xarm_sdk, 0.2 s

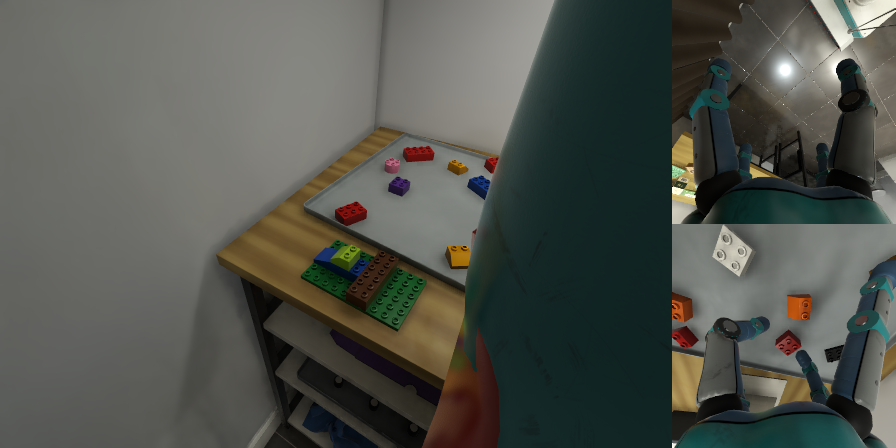R -42 -606 75, 1 1 -100, -55 -83 -1, 46, tips 0 -30 123, 95 0 110, 0 30 123, -94 0 111. L 98 518 186, 0 0 -100, 0 -100 0, 126, tips 0 73 123, 73 0 123, 0 -73 123, -73 0 123. Base. Head -58 40. Camera 120 -72 375, 41 -65 -64, -85 -53 0
right.set_servo_cartesian([-42.0, -605.9, 74.8, -179.2, 0.0, -33.5])
right.set_gripper_position(309)
right.move_thumb(0.0, -29.7, 122.9)
right.move_index(94.5, 0.0, 110.1)
right.move_middle(0.0, 29.5, 122.7)
right.move_ring(-93.5, 0.0, 111.0)
left.set_servo_cartesian([98.1, 518.0, 185.5, -179.9, 0.0, 0.0])
left.set_gripper_position(850)
left.move_thumb(0.0, 72.7, 123.1)
left.move_index(72.8, 0.0, 123.1)
left.move_middle(0.0, -72.8, 123.1)
left.move_ring(-72.8, 0.0, 123.1)
base.move(0.0, 0.0, 0.0)
head.move(-57.9, 39.9)

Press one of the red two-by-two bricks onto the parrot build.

right.set_servo_cartesian([-73.4, -618.0, 70.2, -179.4, -0.3, -35.8])
right.move_thumb(0.0, -29.7, 122.8)
right.move_index(96.5, 0.0, 108.2)
right.move_middle(0.0, 28.7, 122.7)
right.move_ring(-96.7, 0.0, 108.1)
left.set_servo_cartesian([98.5, 517.8, 185.4, -179.9, 0.0, 0.0])
base.move(0.1, 0.0, 0.0)
